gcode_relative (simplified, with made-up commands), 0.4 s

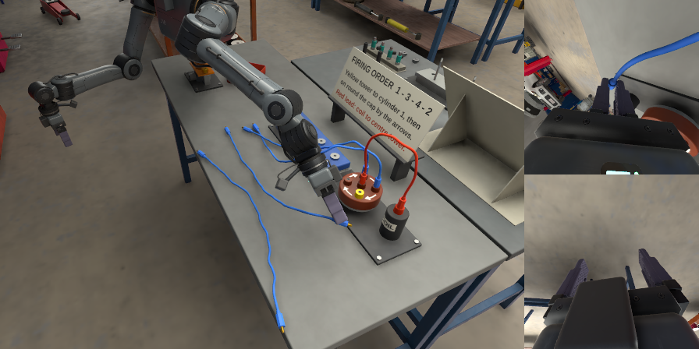R 577 -189 673, 0 0 -100, 0 -100 0, 94. L 255 949 915, 3 72 -70, -57 -56 -60, 14. Base. Camera 745 1220 1553, -49 -54 -69, -74 67 0

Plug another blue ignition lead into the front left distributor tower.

T2 G91 G1 X-24.6 Y-13.4 Z13.2 A-5.9 B-18.8 C28.6 S0.5
